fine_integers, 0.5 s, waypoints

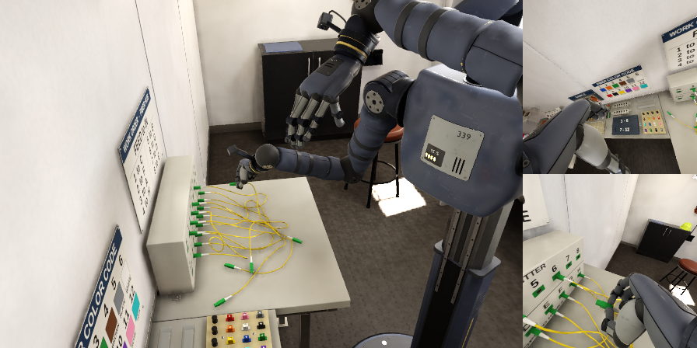R 362 -573 1056, 37 -22 -90, -46 -89 3, 0, tips 18 36 106, 19 56 108, 6 45 63, -11 42 56, -22 42 51. L 433 -86 1471, 0 0 -100, -100 0 0, 96, tips 15 12 123, 21 -106 124, 4 -106 125, -13 -107 122, -28 -104 102. Base. Camera 863 419 1787, -44 -73 -53, -84 54 -5
36231,-57345,105591,28577,-6774,6401,0,1756,3570,10619,1888,5582,10825,626,4515,6306,-1050,4237,5635,-2184,4158,5137,43286,-8569,147122,22215,-22202,-9,9600,1506,1198,12309,2109,-10568,12423,399,-10622,12529,-1253,-10687,12156,-2815,-10439,10221,0,0,0

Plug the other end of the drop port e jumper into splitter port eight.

36223,-67957,104941,28542,-6780,6425,0,2038,5431,9486,2255,3885,9595,626,4396,6418,-1071,4262,5601,-2076,4051,5254,43296,-8558,147086,22216,-22207,-4,9600,1506,1197,12309,2109,-10568,12423,399,-10622,12529,-1253,-10686,12156,-2815,-10439,10221,6,0,4
